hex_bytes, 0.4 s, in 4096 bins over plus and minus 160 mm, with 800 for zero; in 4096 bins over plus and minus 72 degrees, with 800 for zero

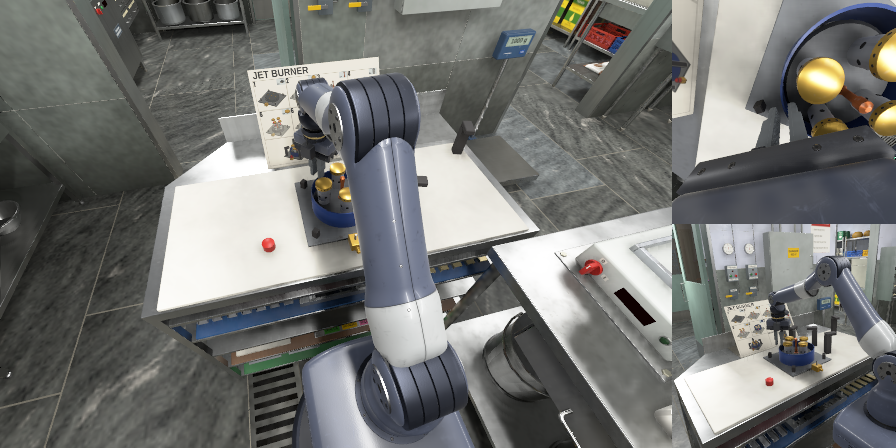R -53 542 612, -1 100 0, 83 1 -55, 15. Base. Head -14 52. Camera 647, 0 79 61, 100 0 0

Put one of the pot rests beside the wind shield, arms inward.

A1A8674E37FD84989A90F800800800800800
